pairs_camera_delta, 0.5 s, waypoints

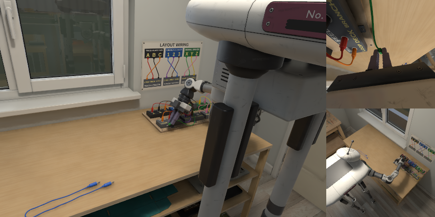R 46 71 1167, -48 87 5, 59 37 -71, 11. Base. Camera 616, 7 -91 -41

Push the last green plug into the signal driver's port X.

position x=+80 y=-119 z=+113 rotation rx=+22.4 ry=+3.0 rz=-25.8 grip=-11 | base forward=+0 left=+0 turn_left=+0.0
